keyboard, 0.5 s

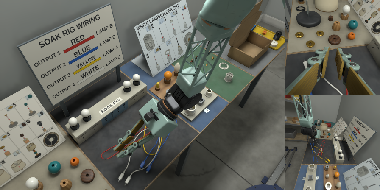R -85 826 389, -70 63 -34, -44 -1 90, 19. Base. Camera 944, 0 78 63, 100 0 0

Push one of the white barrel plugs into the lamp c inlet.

> d15 f36 s23 q26 j1
